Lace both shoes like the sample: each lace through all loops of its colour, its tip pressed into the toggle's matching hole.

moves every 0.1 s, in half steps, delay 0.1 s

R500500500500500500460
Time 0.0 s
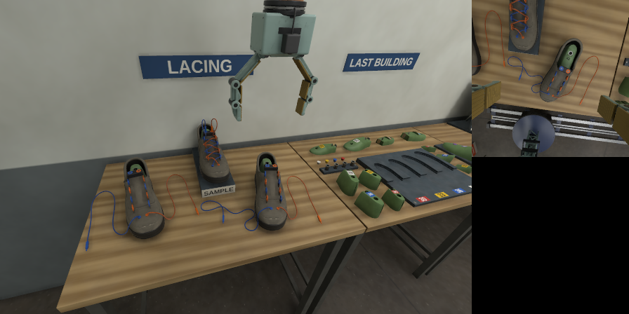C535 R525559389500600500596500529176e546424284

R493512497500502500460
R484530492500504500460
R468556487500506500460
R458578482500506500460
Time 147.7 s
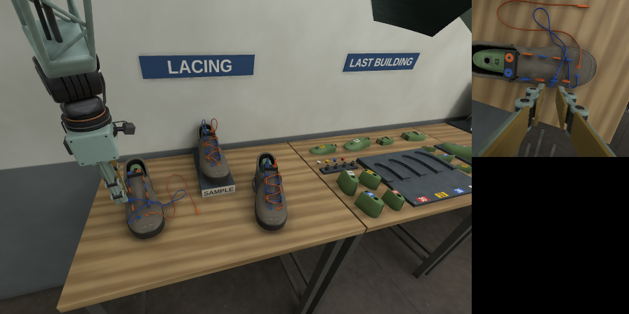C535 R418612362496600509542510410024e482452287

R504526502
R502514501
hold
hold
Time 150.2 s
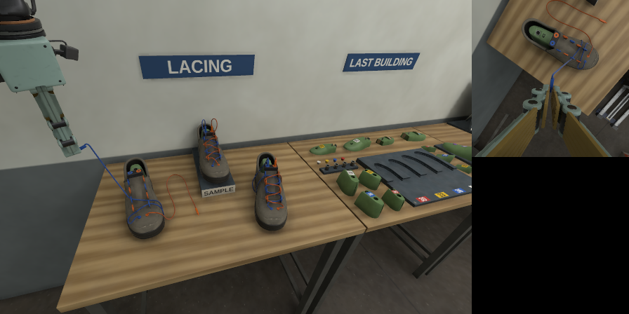C535 R400565358494599509571510431005e484441274

R478344505501468498500
R478350505501468498500
R480360506501470498500
R482386505501476498500
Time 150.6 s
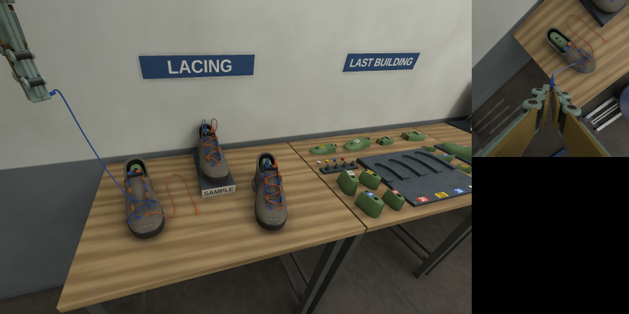C535 R396532359493599508586510450005e486437270

R488418503499480497500
R494472499498482499500
R500524496498482499500
R506580492498480499500
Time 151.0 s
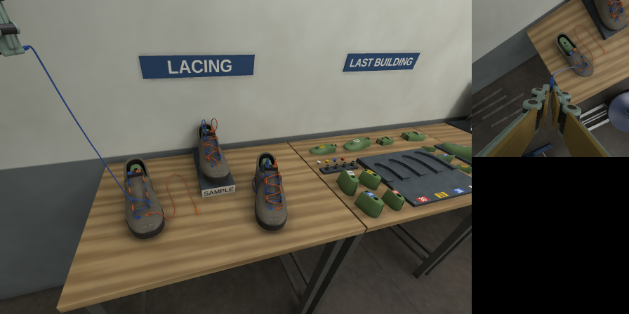C535 R393514359493599507593509464005e484439272

R510612487499478497500
R512636484499476497500
R514648480499474497500
R516656481497472496500
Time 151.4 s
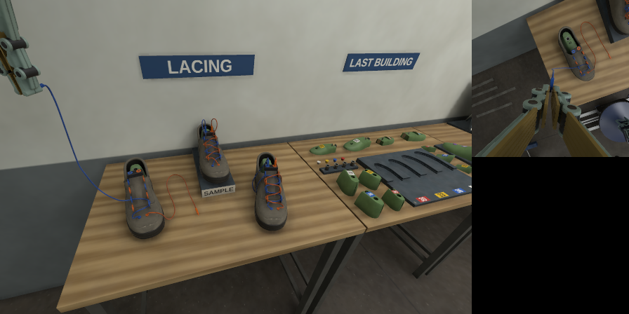C535 R395536357494600505598507479005e485439271

R517656479497470496500
R516658481499470497500
R517656479499472497500
R516656481499472497500
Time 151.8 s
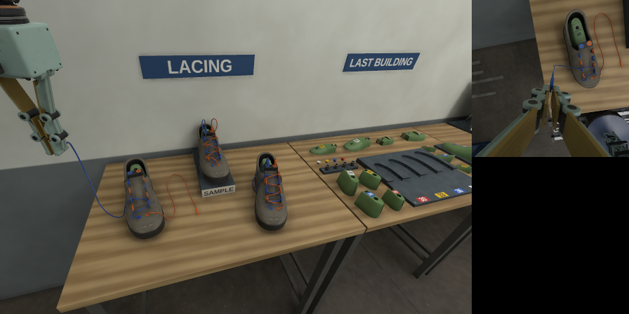C535 R398570352496600502600504501005e481443275

R516656481499472497500
R517656479499472497500
R517652479501472498500
R517636477501476498500
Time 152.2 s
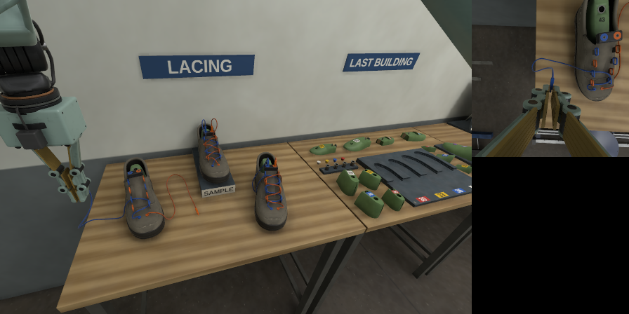C535 R401603348498600500598502522005e474453281

R519616469501480498500
R521586461501486498500
R520562454501492498500
R521544446
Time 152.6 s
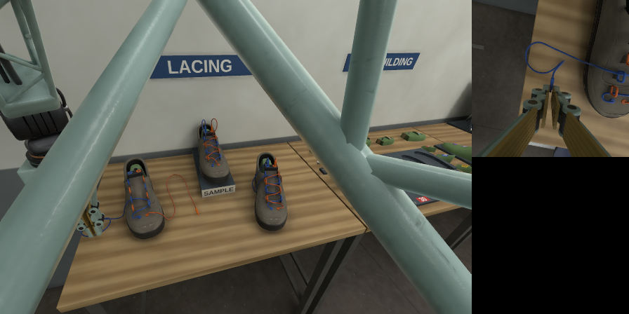C535 R406630341500600500593500537005e467462284

R524536440
R523528447
R517518459498500499510
R508510477498500499508
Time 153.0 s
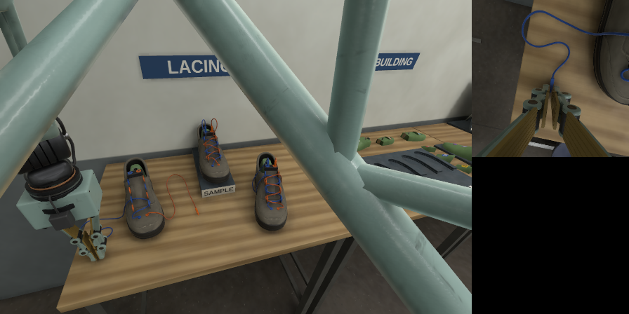C535 R410637331500600501593500538005e466461281

hold
hold
R499498502498500499519
R497490505
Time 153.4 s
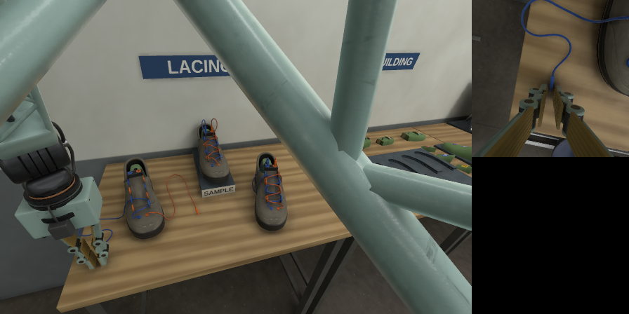C535 R411638328500600501593500538014e466460280

R495480515
R487482532
R481492544
R484500543
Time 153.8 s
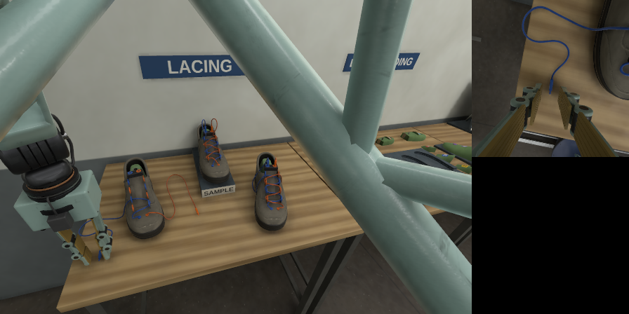C535 R410635331500600500593500538034e467460281

R489498532
R494498517
hold
hold
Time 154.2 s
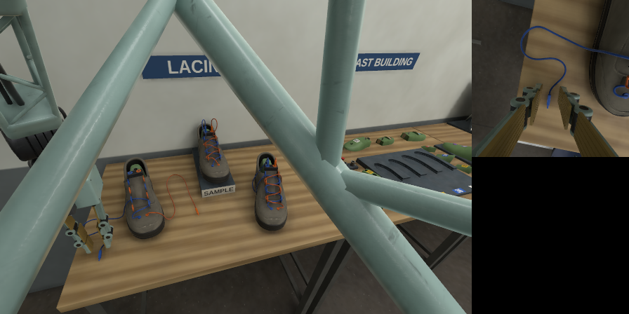C535 R407635338500600499593500538034e466464284

hold
R499510502500500500507
R498520504
R497524505
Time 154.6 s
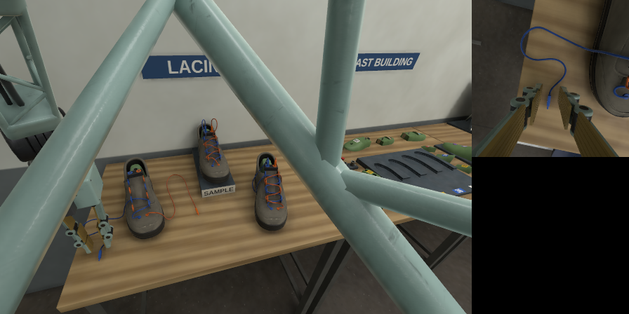C535 R407636338500600500593500538034e466465285

R497516501500500500466
hold
hold
R500506500
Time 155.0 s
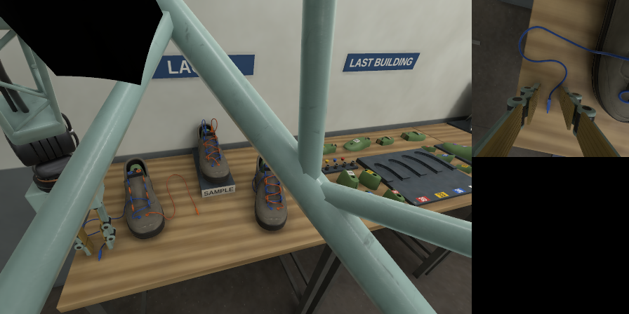C535 R407638339500600500593500538041e465466286

R502506501500500500500
hold
hold
hold
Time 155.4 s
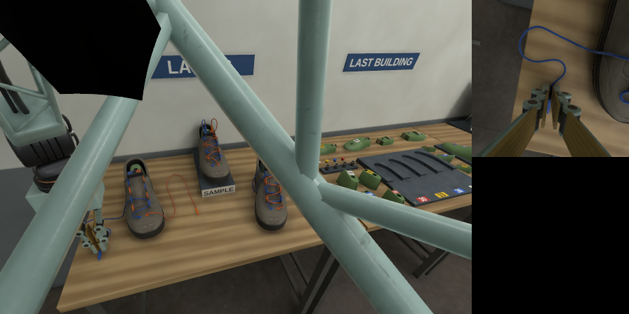C535 R407639339500600500593500538005e465467286

R500498500
R502478501502496501500
R503452504504486502500
R504432511507466503500
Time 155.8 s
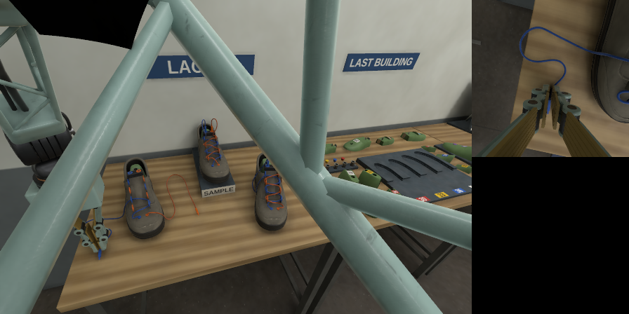C535 R407634339499600501591500542005e467463284

R505428518509446504500
R508436520511436505500
R508442520512434508500
R508452520511438510500
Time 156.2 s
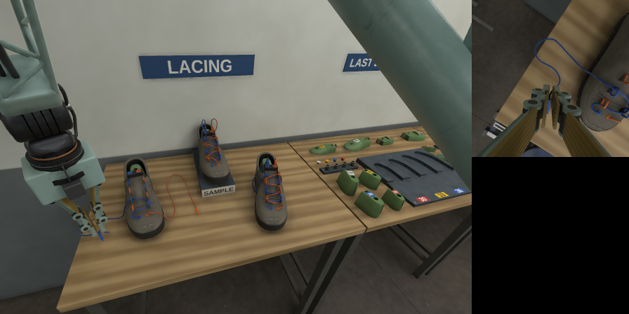C535 R408622342494600507569500572005e473455281

R508458521509444509500
R508462520506448510500
R507464519504450511500
R507466519504452511500
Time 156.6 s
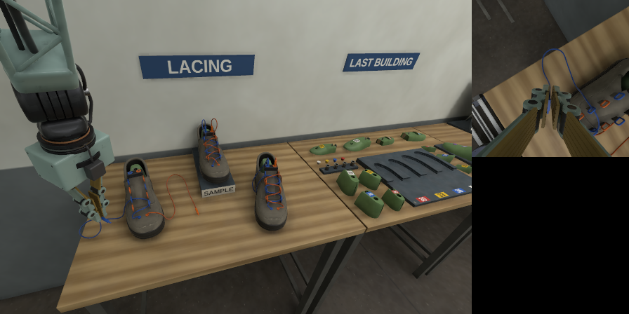C535 R410613346484598508534498594005e481447279

R506468520502452510500
R508468520501452512500
R508468520501450512500
R509472522498448513500
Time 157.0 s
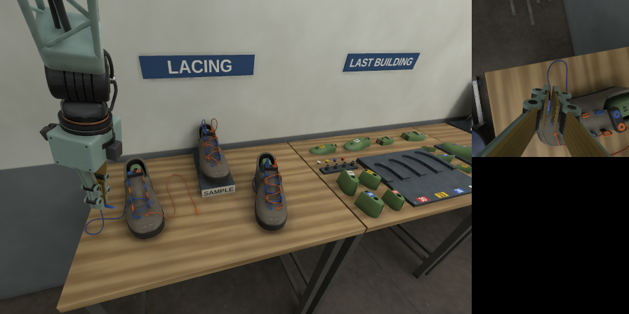C535 R412605351473596502494496600005e490443283

R510472525497446512500
R513472528496444514500
R518476533495440515500
R525488541493438514500
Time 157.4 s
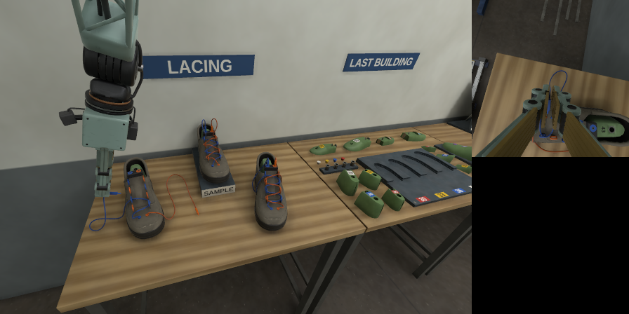C535 R414599356468594490460496592005e494445289

R534512545492448512500
R537532544494464508500
R534536536497478505500
R527532526499486502500
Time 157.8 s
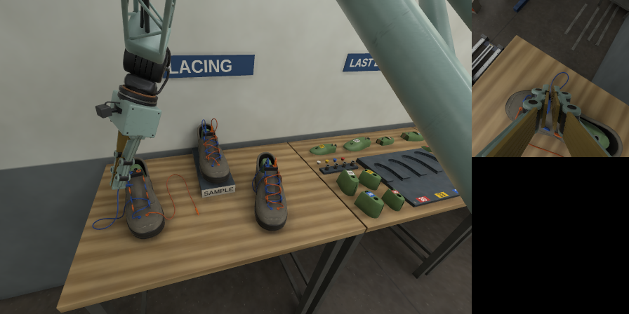C535 R421602365467591474432496573005e498456303

R515518514
hold
hold
hold
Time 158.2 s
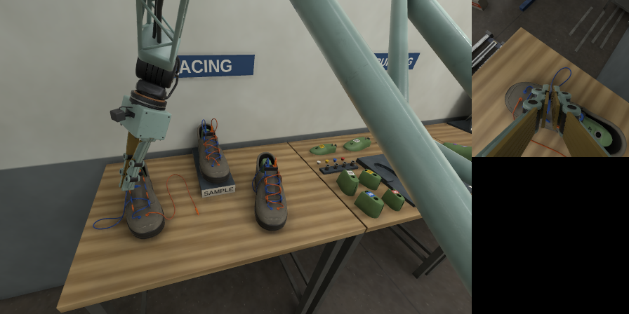C535 R423605367467590473429496570005e499461308

R500502500500498500500
hold
R506508507500502500500
R510512511
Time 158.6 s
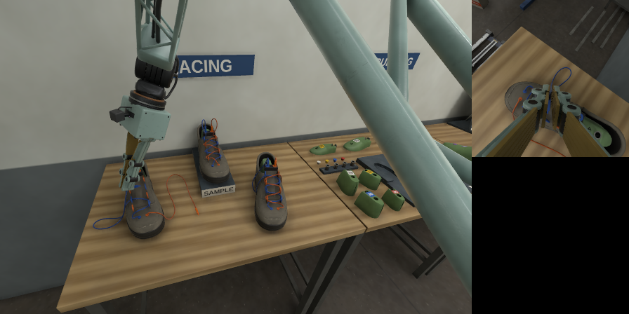C535 R424606368468591473429496570005e499461308

R514516513500502500500
R514514513501502498500
R515514516504502497500
R513512515504500495500
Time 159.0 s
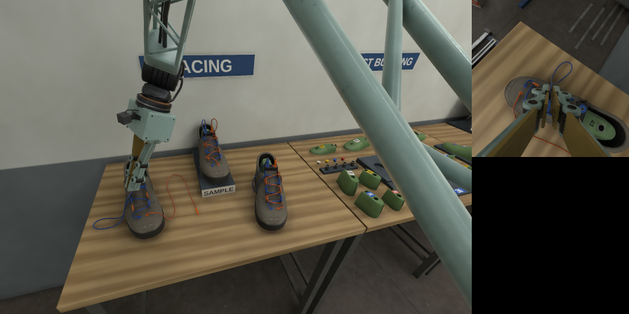C535 R427609371468591474430496571005e500462310

R510510511509500491500
R506508507515500487500
R502508501520500481500
R499508497525500476500
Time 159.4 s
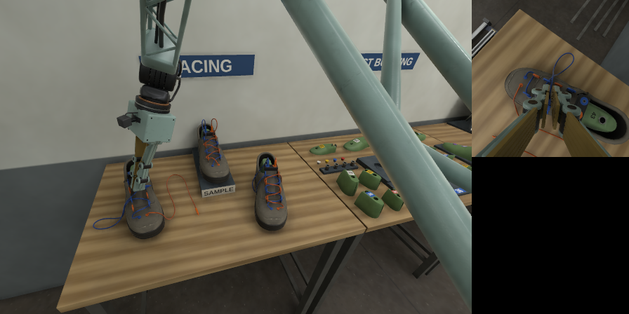C535 R428611373473594480429495571005e499462309

R497506496525500476500
R497502496522498477500
R498504499513500486500
R498500499505500494510
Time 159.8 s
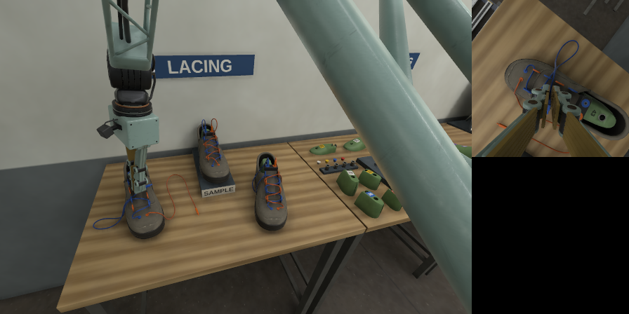C535 R428612372488599495428495570005e492457300

R500498500503500499505
R498500499500500500500
hold
R499498502500502500500
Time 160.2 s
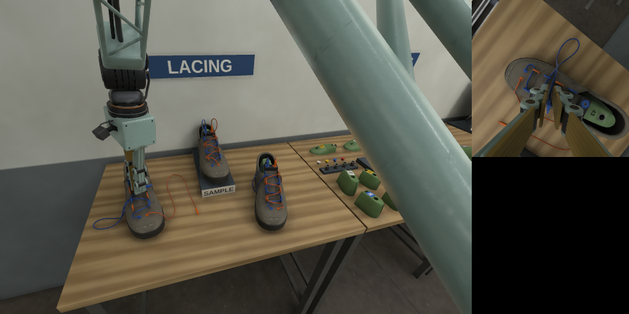C535 R428612372489599496428495570011e491457299

R500480500503510499500
R500462500505518498513
R507458503508524497500
R517470510509526495500
